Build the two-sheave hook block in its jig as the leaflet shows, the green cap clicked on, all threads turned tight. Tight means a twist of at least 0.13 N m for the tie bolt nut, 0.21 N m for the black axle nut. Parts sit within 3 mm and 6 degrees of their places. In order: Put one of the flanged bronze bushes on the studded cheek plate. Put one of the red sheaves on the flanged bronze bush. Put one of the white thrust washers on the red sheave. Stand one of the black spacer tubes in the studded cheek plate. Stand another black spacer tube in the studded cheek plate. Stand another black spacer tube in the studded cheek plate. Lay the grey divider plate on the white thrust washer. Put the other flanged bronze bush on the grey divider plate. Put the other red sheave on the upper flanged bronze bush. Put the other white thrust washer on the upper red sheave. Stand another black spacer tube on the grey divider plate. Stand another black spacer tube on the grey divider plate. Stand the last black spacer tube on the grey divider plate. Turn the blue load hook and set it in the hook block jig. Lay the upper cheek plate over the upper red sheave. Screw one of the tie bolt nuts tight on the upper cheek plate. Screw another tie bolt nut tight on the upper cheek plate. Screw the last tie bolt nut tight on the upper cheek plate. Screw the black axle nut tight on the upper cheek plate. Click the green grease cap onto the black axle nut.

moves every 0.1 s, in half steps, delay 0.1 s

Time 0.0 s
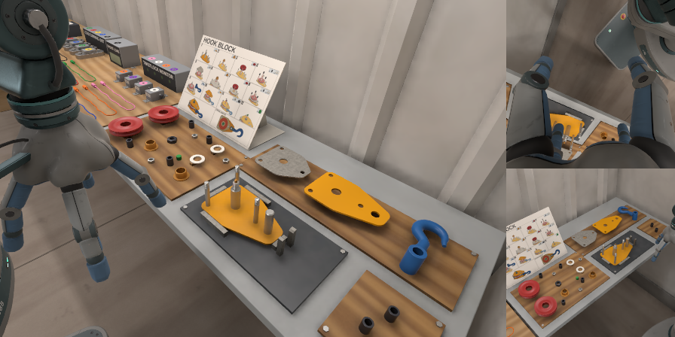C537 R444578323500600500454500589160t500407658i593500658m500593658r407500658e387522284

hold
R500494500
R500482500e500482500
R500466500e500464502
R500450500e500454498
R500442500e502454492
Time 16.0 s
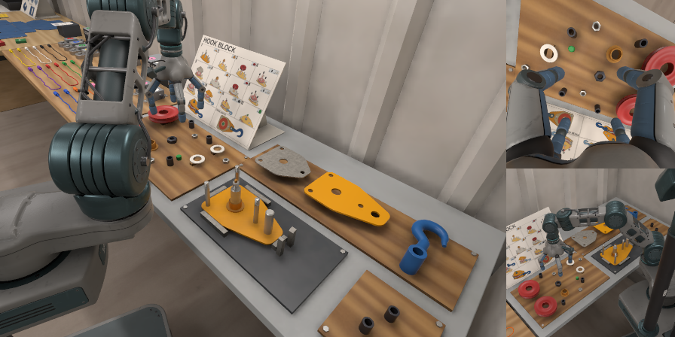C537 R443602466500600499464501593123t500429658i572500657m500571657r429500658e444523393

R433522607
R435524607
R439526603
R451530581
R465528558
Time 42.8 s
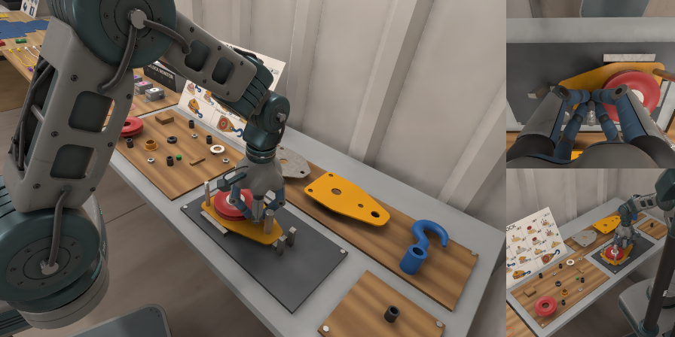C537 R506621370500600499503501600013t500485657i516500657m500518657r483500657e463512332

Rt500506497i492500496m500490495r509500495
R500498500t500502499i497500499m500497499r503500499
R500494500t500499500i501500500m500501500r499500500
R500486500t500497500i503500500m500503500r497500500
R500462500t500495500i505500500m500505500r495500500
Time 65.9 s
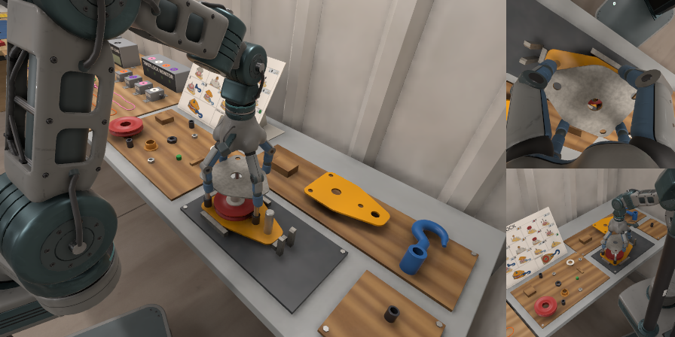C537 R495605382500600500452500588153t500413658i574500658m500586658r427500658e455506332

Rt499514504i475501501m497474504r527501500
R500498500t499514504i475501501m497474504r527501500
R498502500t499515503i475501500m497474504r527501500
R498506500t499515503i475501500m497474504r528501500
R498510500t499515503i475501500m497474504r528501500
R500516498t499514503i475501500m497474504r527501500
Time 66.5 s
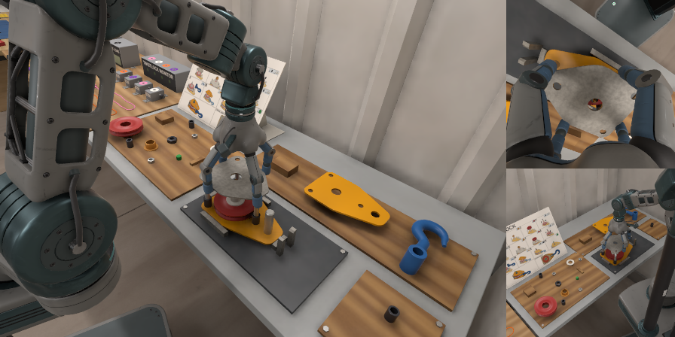C537 R495606382500600500452500588153t500413658i574500658m500586658r427500658e455506332

R500522498502500500500t499514504i475501501m496474504r527501500
R500528500t499514504i475501501m496474504r527501500
R500530500t499515504i475501501m496474504r527501500
R500530500t499515503i475501500m496474504r528501500
R500528500t499515503i475501500m496474504r528501500
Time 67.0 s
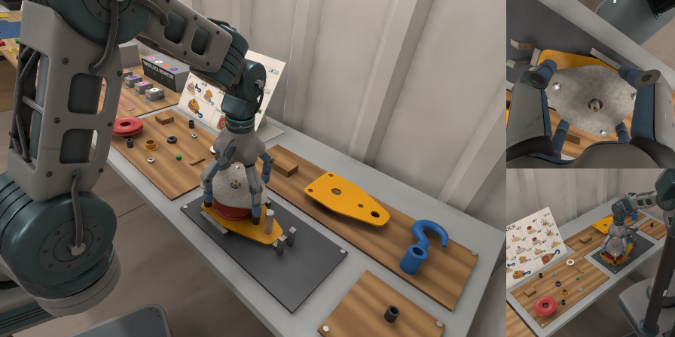C537 R495613382500600500452500588153t500413659i574500658m500586658r427500658e457508334

R500528500t499514503i475501500m496474504r527501500e508514508
R500524500t499514503i475501500m496474504r527501500
R500520500t499514504i475501501m495474504r528501500
R498514500t499514504i476501501m495474504r527501500
R498508500t499514504i476501501m495474504r528501500
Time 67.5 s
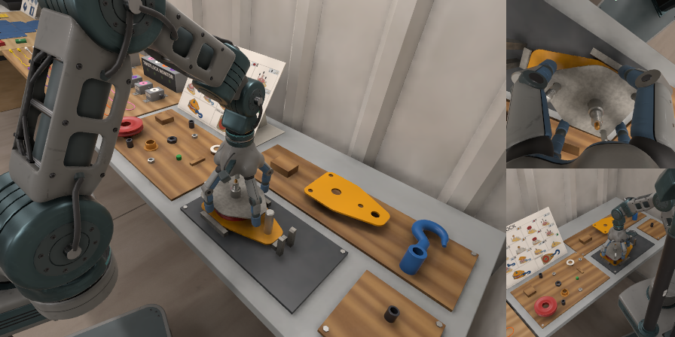C537 R495620382500600500452500588153t500413658i574500658m500586658r427500658e460511337

Rt499514503i476501501m495474504r528501500
R500498500t499514503i476501501m495474504r528501500
Rt499514503i476501501m495474504r528501500
Rt499514503i476501501m495474504r528501500
R500500500t499511503i482501501m496481504r521501501
Rt500503501i494500501m499494502r507500501
R500498500t500499500i501500500m500501500r499500500
Rt500497500i503500500m500503500r497500500
Ri505500500m500504500r495500500
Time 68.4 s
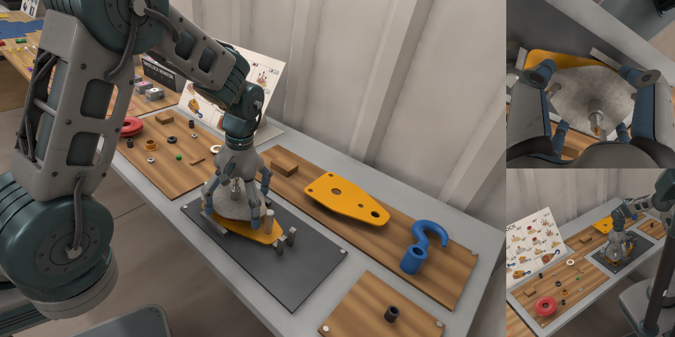C537 R495622382500600500452500588157t500411658i576500658m500587658r425500658e460511338

R500496500t500497500i516500500m500505500r484500500
R500492500t500497499i516500499r482500499
R500468500i511500499r487500499
R498440500
R492416506m500500499r499500500
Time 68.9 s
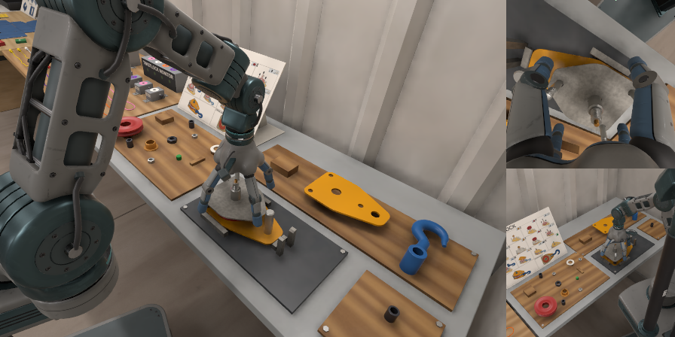C537 R495617382500600501452499588160t500407657i593500658m500593658r407500657e459510336

R482408516498496500500
R459420541498490500500
R435442565500486500500m500501500
R417466583500482502500
R409484589498480502500
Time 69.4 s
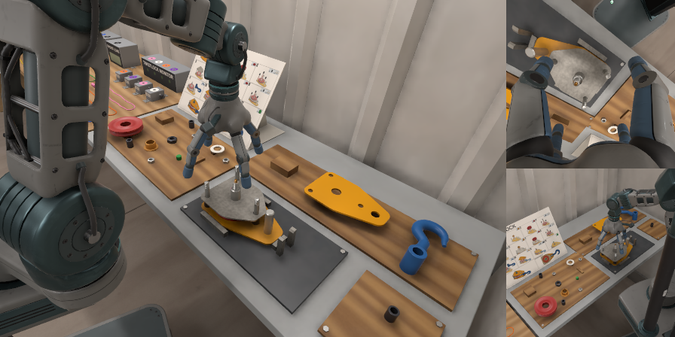C537 R485597392501600501445500584160t500407657i593500657m500593657r406500657e452505333

R407498591498480500500
R405508591500480500500
R405514591502480502500
R407518591502480502500e485518572
R409524591500478500500e481526582
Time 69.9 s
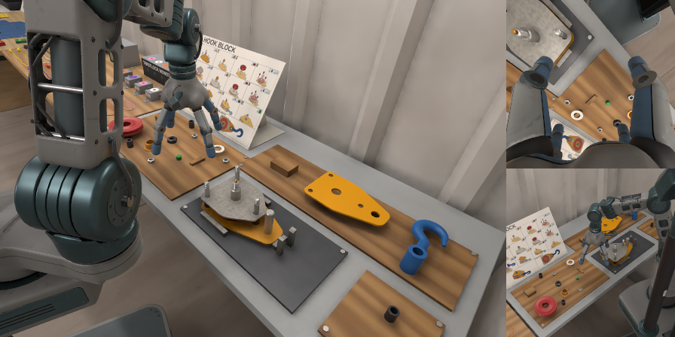C537 R460598416500600500431500572160t500407657i593500657m500594658r406500657e449506348

R409528587500478500500
R409532589502480500500
R411536589502480500500
R411540585502480502500
R415544581500484502500
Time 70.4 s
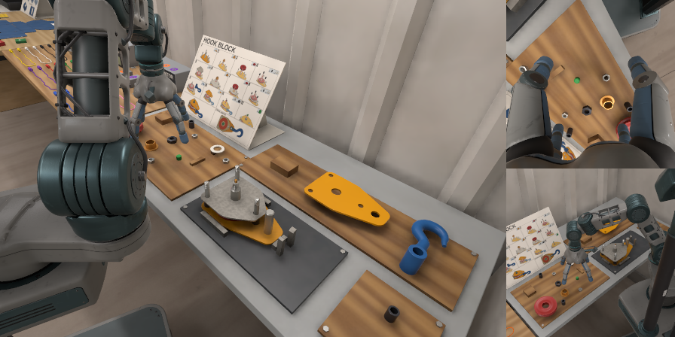C537 R435607440500600500418501558160t500407657i593500657m500594658r406500657e442513371

R433544565502490500500
R453540545502494500500
R478522522
R494508506
hold
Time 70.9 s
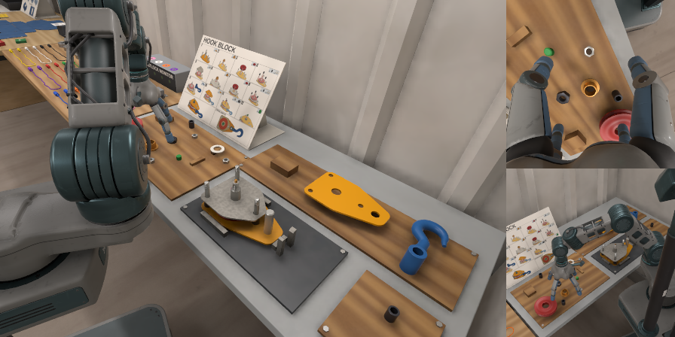C537 R422616452500600499415500552160t500407657i593500657m500594658r406500657e435521388

hold
hold
R502502500t500506500i494500500m500494500r507500500
R502504502t500512500i488500500m500488500r513500500
R502506502t500512500i488500500m500489500r512500500
R500506500t500512500i489500500m500489500r511500500
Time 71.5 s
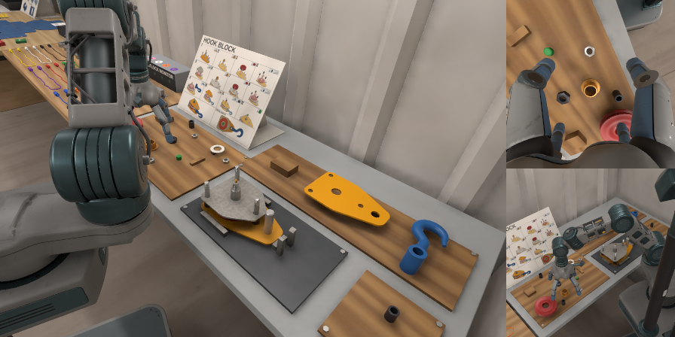C537 R422616452500600500415500552156t500413658i588500658m500588658r413500658e435521388

R500506498t500512500i489500500m500489500r512500500
R500506500t500512500i489500500m500489500r512500500
R500508500t500511500i489500500m500490500r511500500
R500508500t500512500i489500500m500490500r511500500
R500506498t500512500i489500500m500490500r512500500
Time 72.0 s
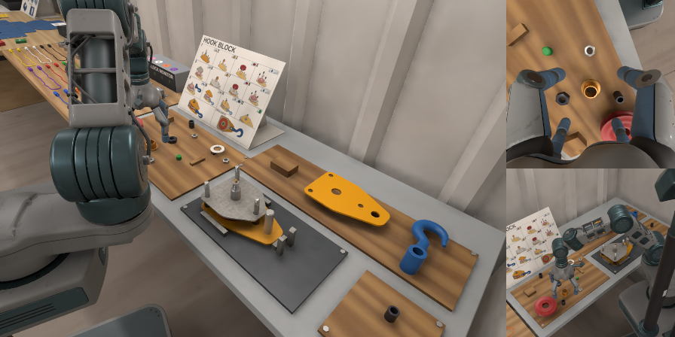C537 R422618453500600500415500552120t500432658i571500658m500572658r430500658e435522389

R500506500t500512500i489500500m500490500r512500500
R500506500t500512500i489500500m500489500r512500500
R500510500t500512500i489500500m500489500r512500500
R500520500t500512500i488500500m500489500r512500500
R500530500t500512500i488500500m500488500r512500500
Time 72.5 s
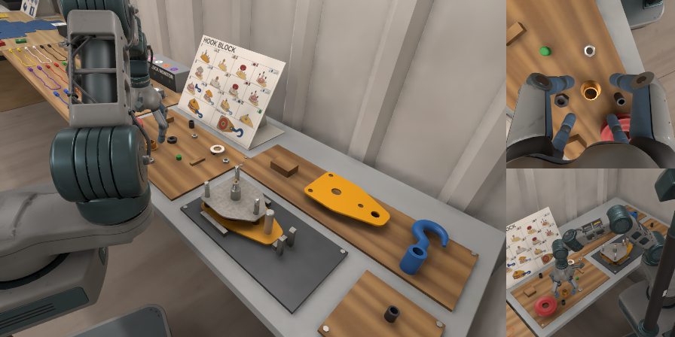C537 R422620453500600500415500552086t500451658i555500658m500557658r447500658e435522389

R500532500t500506500i487500500m500487500r513500500e500518508
R500530498t500505500i489500500m500487500r506500500e500518504
R500520498i493500500m500493500r505500500
R502512500t500501499i498500499m500497499r501500499
Rt500501500i498500500m500497500r502500500
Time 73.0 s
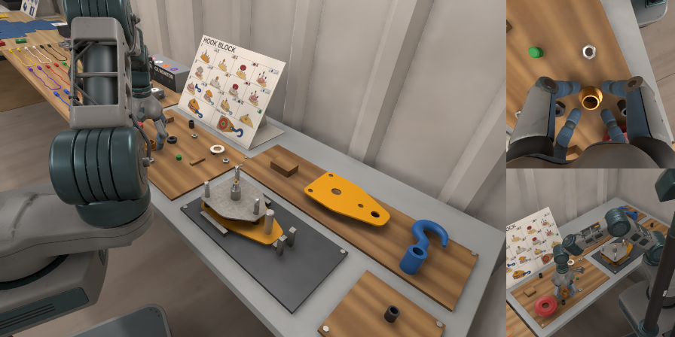C537 R422627452500600500415500552057t500463658i538500658m500540658r461500658e434526391

R500502500
Ri499500500m500498500
Rr501500500
Rt500505500i494500500m500494500r506500500
hold
Rt500506500i494500500m500494500r505500500
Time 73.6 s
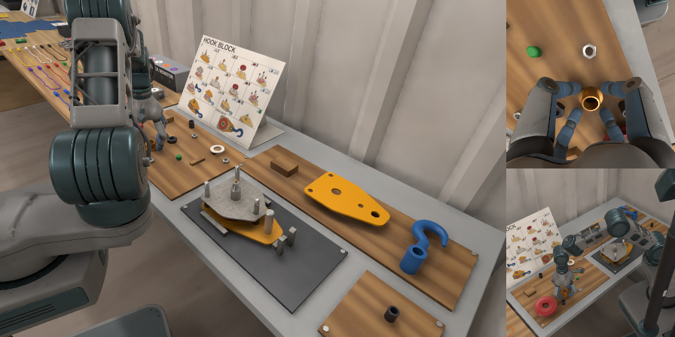C537 R422628452500600500415500552052t500465658i536500658m500536658r464500658e434526391

Rt500506500i494500500m500494500r506500500
Rt500505500i494500500m500494500r505500500
Rt500506500i494500500m500494500r505500500
Rt500506500i494500500m500494500r506500500
Rt500506500i494500500m500494500r505500500
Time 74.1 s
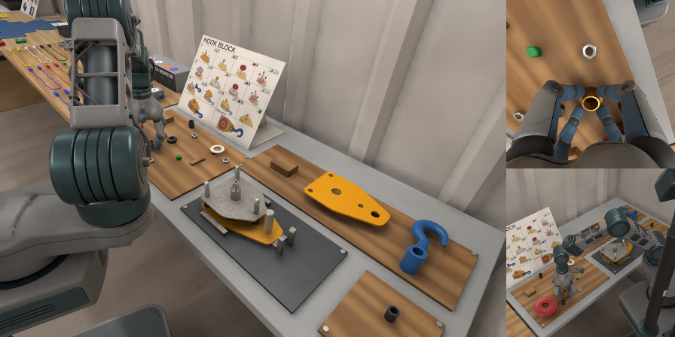C537 R422628452500600500415500552033t500474658i526500658m500527658r473500658e434526391

Rt500501500i499500500m500499500r506500500
Rt500503499i496500498m500496498r503500499
Rt500507496i490500495m500490495r508500496
Rt500509496i486500494m500486494r511500495
R502498498r511500495
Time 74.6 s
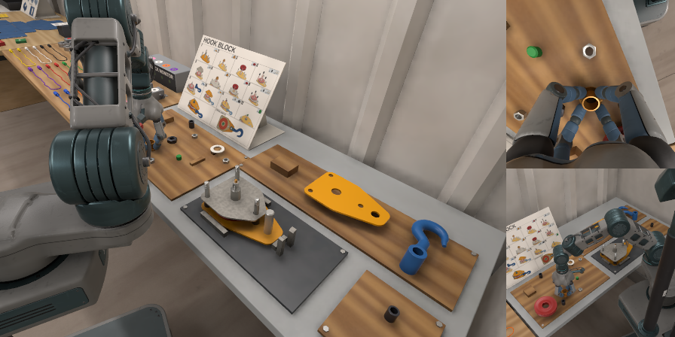C537 R422628452500600500415500552028t500477658i524500658m500524658r476500658e434526391

R508482492i488500495
R518466482m500488495
R541454461500498500500
R565448437500496500500
R581448421500496500500t500509496i486500494m500485494r513500494
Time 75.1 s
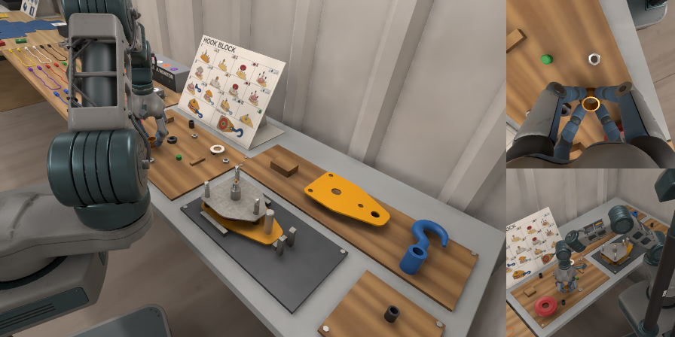C537 R427622448500600500414500551027t500478658i523500658m500524658r477500658e437522386

R587450415500494500500t500510496i484500493m500484493r514500493
R589454415498494500500t500511495m500483492r515500492
R589458413498494500500r515500493
R589460413498496500500
R589462413498496500500i484500492
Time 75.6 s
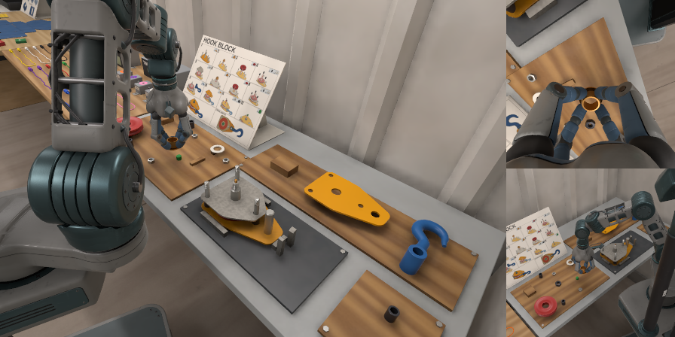C537 R449610427500600501412499547026t500478657i523500658m500523658r477500657e446511362

R591466413498494500500
R591468413
R591470411500496500500
R591474411500494498500
R591482411498494498500
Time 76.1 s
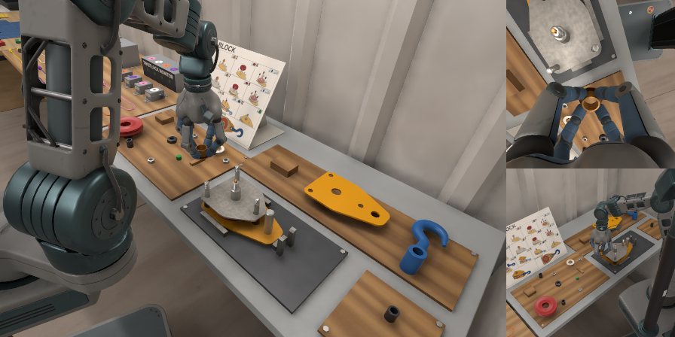C537 R473601403499600501410499543026t500478657i523500657m500523658r477500657e451506341

R587492417498496500500
R567508437
R545520459
R520518482
hold
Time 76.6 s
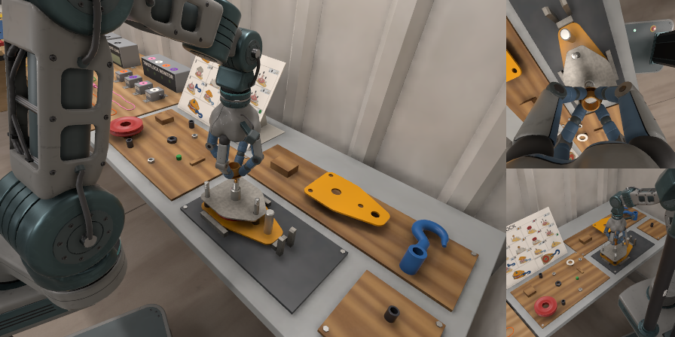C537 R493600385499600500409499541026t500478657i523500657m500523658r477500657e454505332

hold
hold
hold
R500502498
R500508498
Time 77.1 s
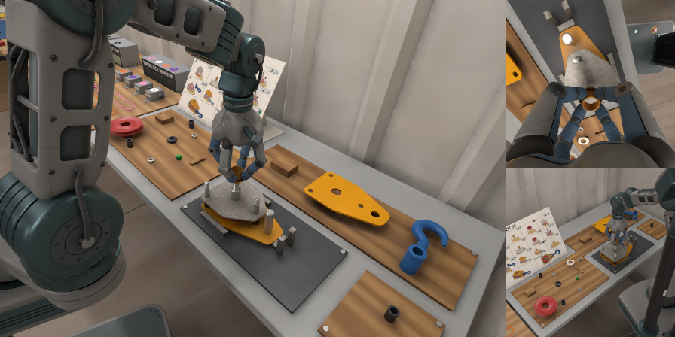C537 R494602384500600500409500541026t500478657i523500657m500523658r477500657e454506332

R500514498e502508498
R500520500
R500530498
R500540500
R500544500
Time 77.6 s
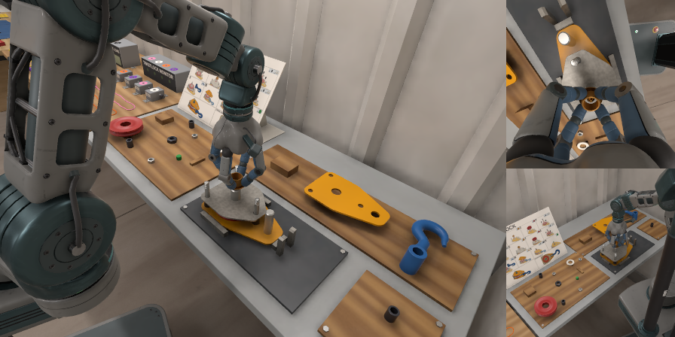C537 R494607384499600500409500541026t500478657i523500657m500523658r477500657e455507333

R498542500
R500534500
R500524500
R500514500
R500510500
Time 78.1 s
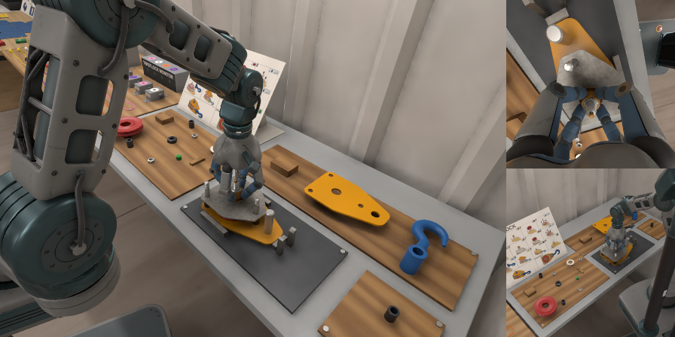C537 R493616384499600500409500541026t500478657i523500657m500523658r477500657e458509337

hold
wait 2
Rt500505498i492500497m501491496r507500497
R500498500t500501500i501500500m500501500r501500500
R500496500t500498500i502500500m500502500r498500500
R500490500t500496500i504500500m500504500r496500500
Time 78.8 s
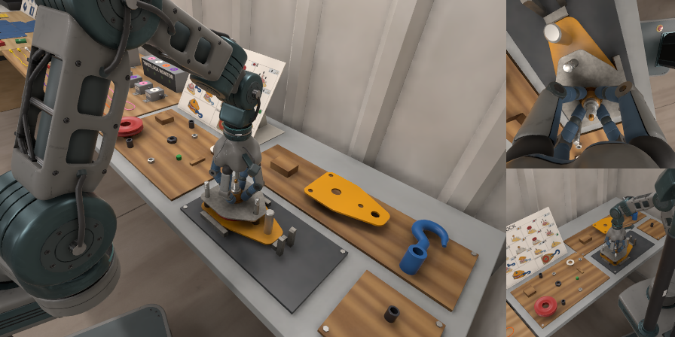C537 R494617384500600500409500541029t500477658i524500658m500525658r476500658e459510337

R500468500t500489499i510500499m500510499r490500499
R496442502t500478499i521500499m500521499r478500499
R484424512500498500500t500471500i530500500m500530500r469500500
R470420530t500465500i536500500m500535500r463500500
R443432553t500473500i528500500m500528500r472500500
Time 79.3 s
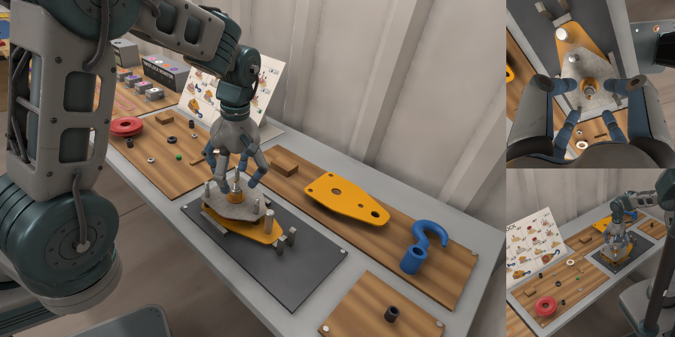C537 R491604386500600501408500540080t500450658i549500658m500549658r451500658e455507333

R423448573
R409466585
R405478587t500499500
R405488589
R405494589
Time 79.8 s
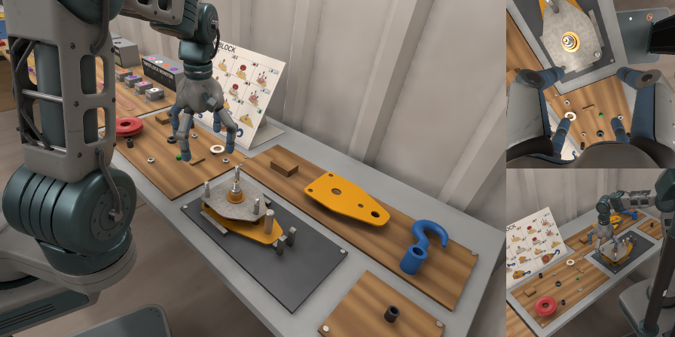C537 R470593406500600500408500540124t500429657i571500658m500571658r429500657e450505339

R405498589
R405502587500500500500e481518572
R405506587e477526576
R405510587e475524580
R407514587
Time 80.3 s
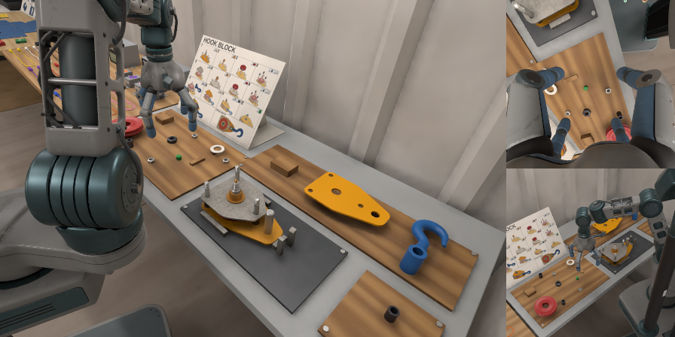C537 R445593429501600499409501540124t500429657i571500658m500571658r429500657e445508358

R407518589
R405518587
R405520587
R407524587
R409530587
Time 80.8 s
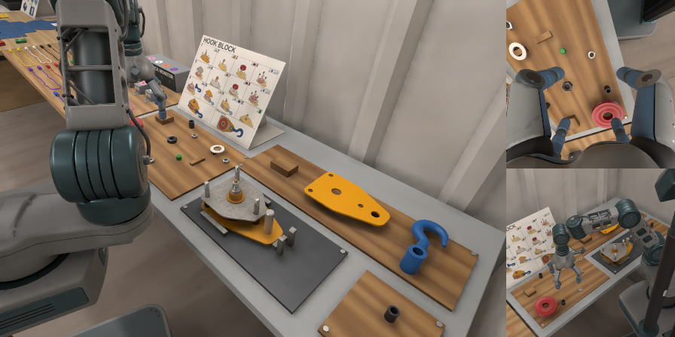C537 R419598452500600499408501540124t500429657i571500658m500571658r429500657e436515382

R411536585
R415542581
R433544563
R455542541e469538542
R482526520e488524518
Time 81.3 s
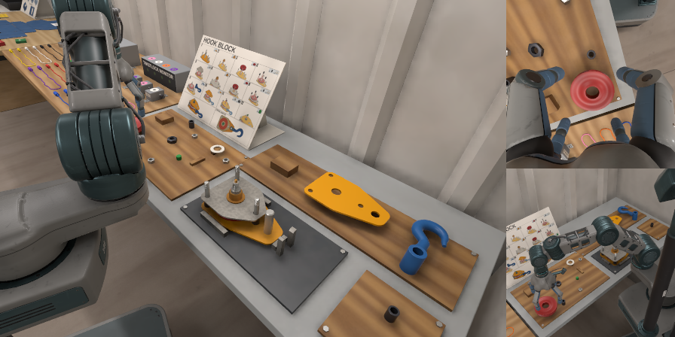C537 R398609472500600499408501540124t500429657i571500658m500571658r429500657e422527404

R496510506
hold
hold
R504510498
R504524498
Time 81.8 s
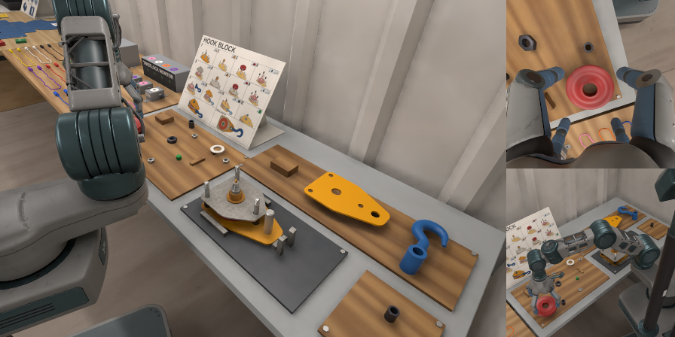C537 R396611473500600500408500540124t500429657i571500658m500571658r429500657e420530407

R504538498
R502544500
R500544498
R500538500
R500528500
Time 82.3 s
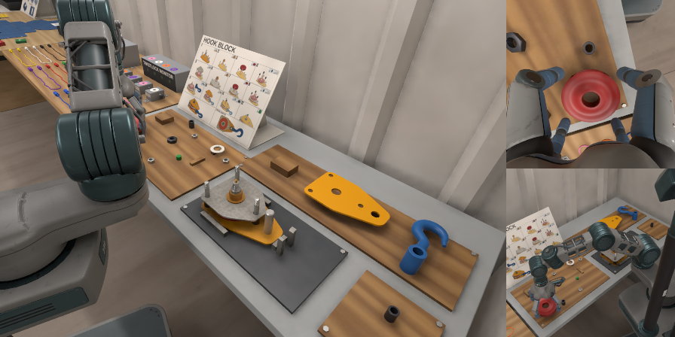C537 R397621473500600500408500540124t500429657i571500658m500571658r429500657e420533408

R500518500
R500508500
hold
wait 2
Rt500505500i496500500m500496500r505500500
hold
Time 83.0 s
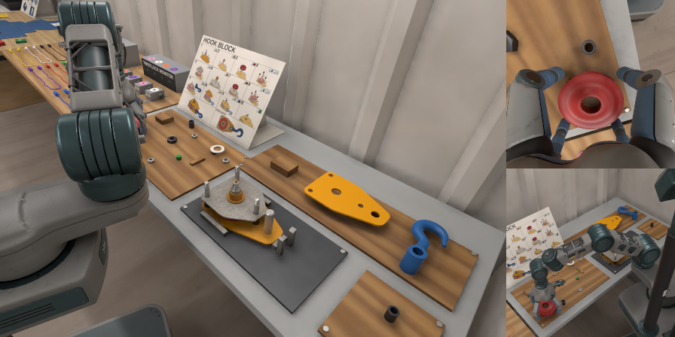C537 R397625473500600500408500540124t500429657i571500658m500571658r429500657e419535409

Rt500505500i495500500r505500500
Rt500505500i495500500m500496500r505500500
Rt500505500i495500500m500496500r505500500
Rt500505500i495500500m500496500r505500500
Rt500505500i495500500m500496500r505500500
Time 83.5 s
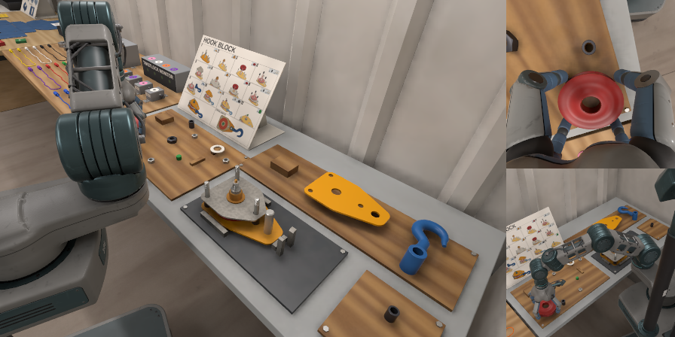C537 R397625473500600500408500540110t500437657i565500658m500566658r436500657e419535409

Rt500501500i495500500m500496500r501500500
Ri499500500m500499500r501500500
Rt500509499i487500499m500487499r515500499
Rt500519498i474500497m500474497r528500497
Rt500525496i464500493m500464494r537500493
R502488498
R504470494
R518448482t500522497
R541436463502500502500
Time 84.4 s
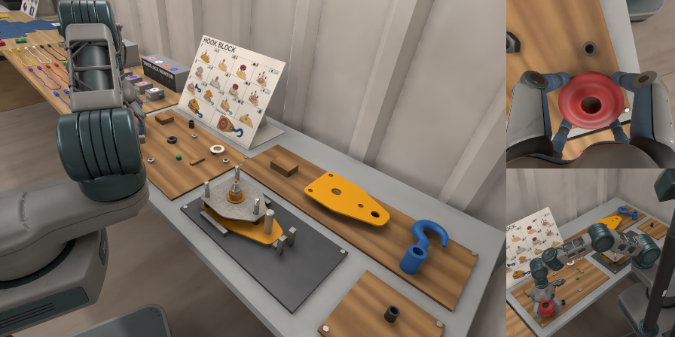C537 R398623472500600499408500540102t500441657i560500658m500562658r439500657e420534408

R561436445
R573444433
R577454429
R579464425e547464423
R579468425e543468423
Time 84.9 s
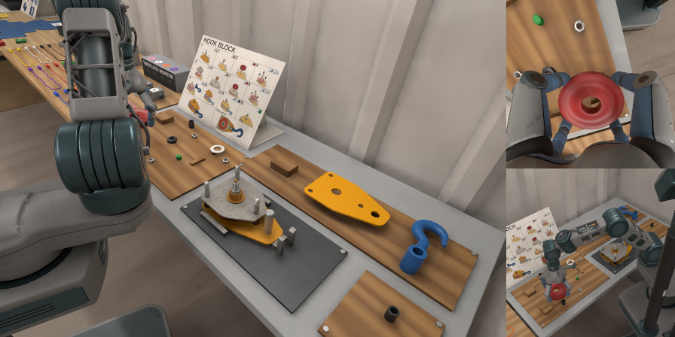C537 R413610458499600501408499540102t500441657i560500658m500562658r439500657e431521392

R579472425e539470425
R581474425
R583478423
R581478423
R579480425498500498500
